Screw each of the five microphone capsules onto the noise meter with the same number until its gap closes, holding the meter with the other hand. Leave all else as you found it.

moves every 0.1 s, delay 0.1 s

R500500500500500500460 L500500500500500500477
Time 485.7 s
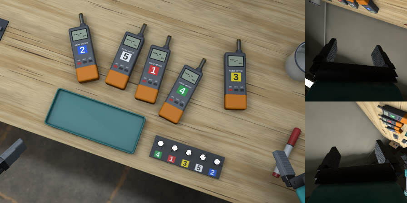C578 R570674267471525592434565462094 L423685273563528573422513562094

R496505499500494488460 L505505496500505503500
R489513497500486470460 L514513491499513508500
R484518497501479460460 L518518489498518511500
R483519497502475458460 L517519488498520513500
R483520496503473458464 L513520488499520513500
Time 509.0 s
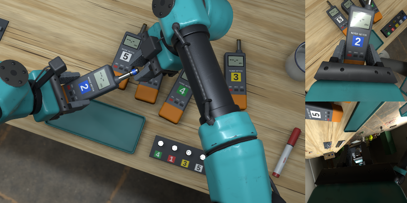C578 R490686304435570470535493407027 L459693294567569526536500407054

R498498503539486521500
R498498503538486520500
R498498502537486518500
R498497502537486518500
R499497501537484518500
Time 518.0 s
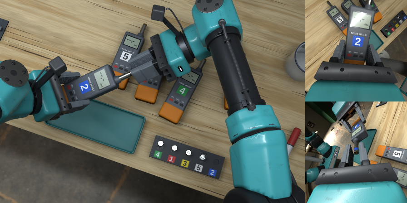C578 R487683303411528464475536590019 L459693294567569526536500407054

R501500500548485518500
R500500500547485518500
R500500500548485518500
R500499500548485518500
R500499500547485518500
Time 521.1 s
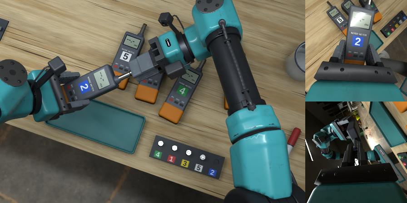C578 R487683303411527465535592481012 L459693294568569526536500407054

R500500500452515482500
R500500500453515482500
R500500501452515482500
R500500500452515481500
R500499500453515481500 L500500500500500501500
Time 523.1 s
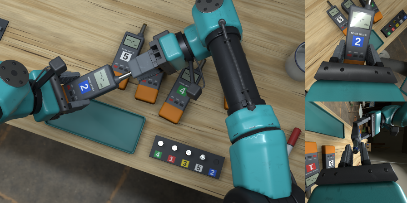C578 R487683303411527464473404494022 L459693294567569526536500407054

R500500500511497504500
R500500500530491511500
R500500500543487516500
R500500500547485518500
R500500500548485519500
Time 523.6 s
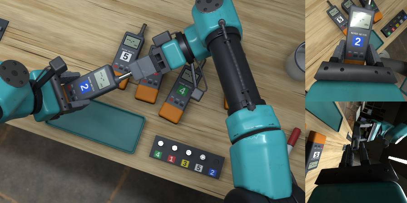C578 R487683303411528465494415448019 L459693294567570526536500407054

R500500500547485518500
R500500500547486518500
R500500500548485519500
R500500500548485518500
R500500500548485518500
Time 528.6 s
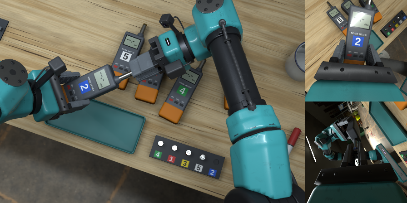C578 R487683303411527465534593486012 L459693294568569526536500407054

R500500500452515482500
R500499500453515482500
R500499500453515482500
R500500500453514482500
R500500500453515482500
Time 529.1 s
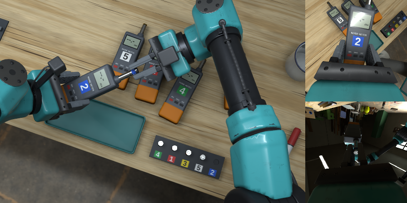C578 R487683303411527465541522412012 L459693294568569526536500407054

R500499500452515481500
R500499500453515482500
R499500500452515482500
R500500500453515482500
R500499501453515482500
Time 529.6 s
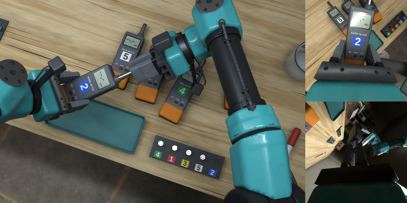C578 R487684303411527464509433427012 L459693294568569527536500407054

R500499501452515482500
R500500500453515482500
R500500500467511487500
hold
R500500501498501499500
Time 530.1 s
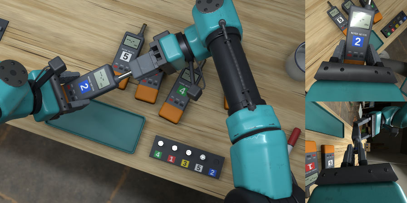C578 R487683303411527465473404493012 L459693294567569527537500407054

hold
R500500500500500500510
R500499500500500500507
hold
R500500500
hold
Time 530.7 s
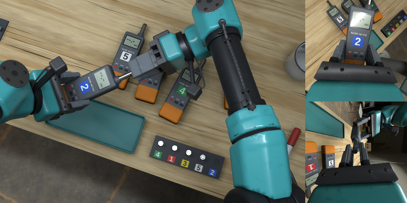C578 R487683303411527464473404493019 L459693294567570526536500407054

R500500500514496505500
R500500500534490513500
R500500500544486517500
R500500500547485518500
R500500500548485518500
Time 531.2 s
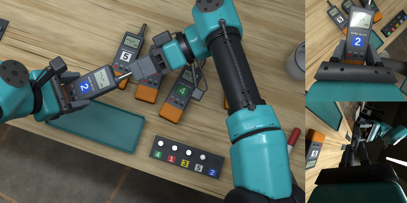C578 R487683303411528464496417445019 L459693294567570526536500407054

R500500500548486518500
R500500500547486518500
R500500500547485518500
R500501500548485518500
R500500500547485518500
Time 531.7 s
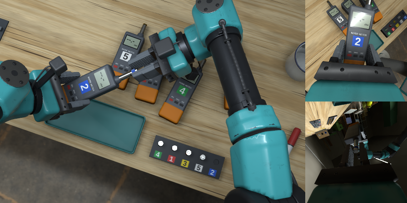C578 R487683303411528465535495406019 L459693294567570526536500407054

R500500500547485518500
R500500500548485519500
R500500500547485518500
R500500500548485518500
R500500500547485518500
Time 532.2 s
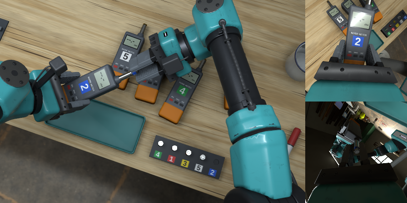C578 R487683303411527465543572446019 L459693294567570526536500407054

R500500500548485518500
R500500500547486518500
R500499500547485518500
R500500500547485518500
R500500500548485519500
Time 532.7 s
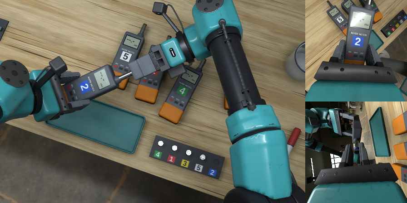C578 R487683303411528464510590543019 L459693294567570526536500407054

R500500500547486518500
R500500500548485518500
R500500499548485518500
R500500500547485518500
R500500500547486518500
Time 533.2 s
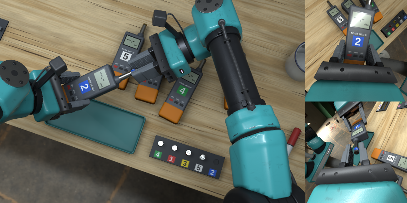C578 R487683303411527464469519593019 L459693294567570526536500407054

R500500500547486518500
R501500500548485518500
R500500500548485518500
R500500500547485518500
R500500500540487516500
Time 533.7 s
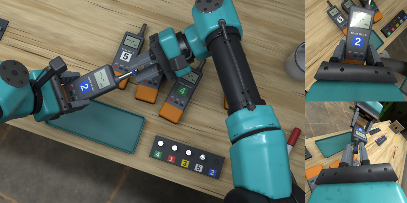C578 R487683303411528465456432558019 L459693294567570526536500407054

R500500500522493509500
hold
hold
R500501500500500500489
hold
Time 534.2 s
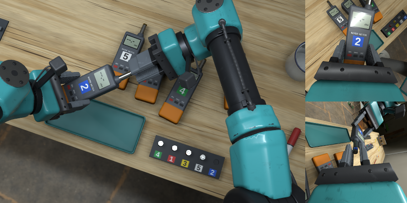C578 R487683303411527464461414532019 L459693294567570526536500407054

R500500500
hold
R500499500492503497500
R500499500474508490496
R500500500459513484500
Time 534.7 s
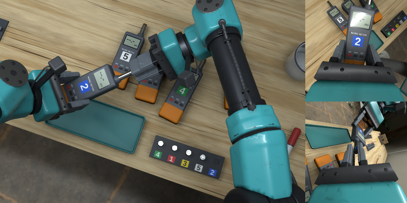C578 R487683303411528465459419541012 L459693294567569527537500407054

R500500500453515482500
R500500500453515482500
R500500500453515482500
R500500500453514482500
R500499500452515482500
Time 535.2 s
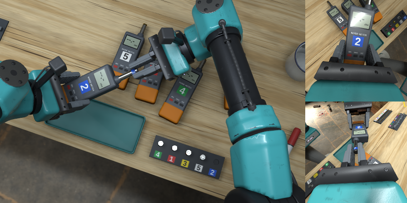C578 R487683303411528465462497593012 L459693294567569526536500407054

R500500500452515482500
R500500500453515482500
R500500501453515482500
R500499500453515482500
R500500500452515482500
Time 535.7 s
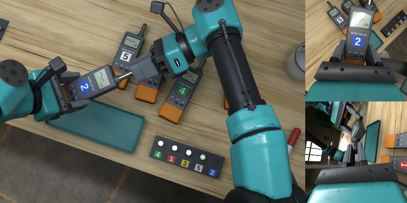C578 R487683303411528465500579562012 L459693294567569526536500407054

R500500500452515482500
R500500500452515482500
R500499500453515482500
R500499500452515482500
R500500500452515482500
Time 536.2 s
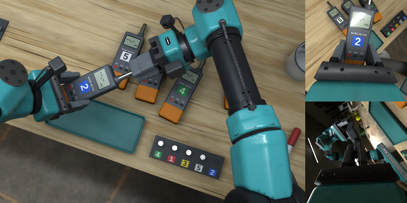C578 R487683303411527465535592483012 L459693294568569526536500407054

R500500500453514482500
R500500500453514482500
R500499500453515482500
R500499500452515481500
R500499500452515481500
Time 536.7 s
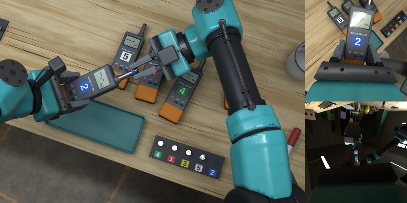C578 R487683303411527465541517410012 L459693294568569526536500407054

R500500500453515482500
R500500500452515482500
R500500500452515482500
R500499500452515481500
R500499501454515482500
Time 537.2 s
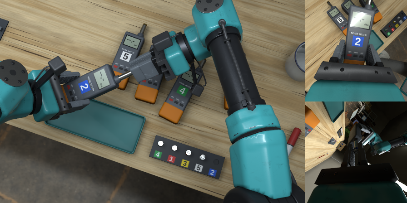C578 R487684303411527464507430429012 L459693294567569527536500407054

R499500501453516482500
R500500500455514483500
R500499500470509488500
R500500500489504495500
hold
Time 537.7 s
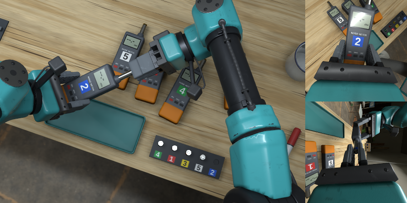C578 R487683303411527464474404492012 L459693294567569527537500407054

hold
R500500500500500500510
R500500500500500500507
hold
hold
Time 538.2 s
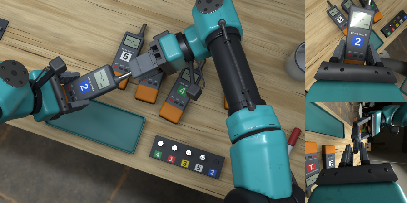C578 R487683303411528465473404494019 L459693294567570526536500407054

R500500500502499501500
R500500500518494507500
R500500500537489514500
R500500500546486518500
R500500500548485518500
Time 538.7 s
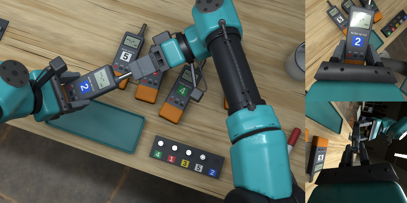C578 R487683303411528465489410457019 L459693294567570526536500407054

R500500500548485518500
R500499500547485518500
R500500500547485518500
R500500500548485519500
R500500500548485519500
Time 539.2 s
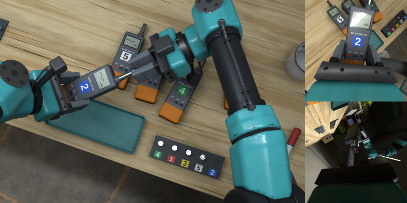C578 R487683303411528464531480407019 L459693294567570526536500407054

R500500500547486518500
R500500500547486518500
R500500500548485518500
R500501500548485518500
R500500500548485519500
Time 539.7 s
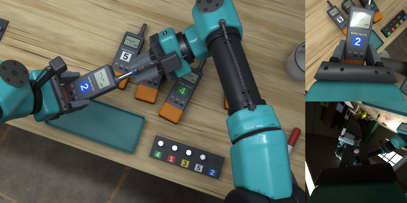C578 R487683303411528465545561435019 L459693294567570526536500407054

R500500500548485519500
R500500500548485518500
R500500500548485518500
R500500500549485518500
R500500500547485518500
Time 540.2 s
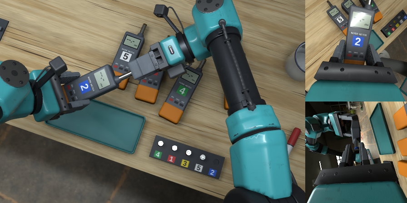C578 R487683303411527465516594531019 L459693294567570526536500407054

R500499500547485518500
R500500500547486518500
R500500500548485519500
R500500500549485519500
R500500500549485518500
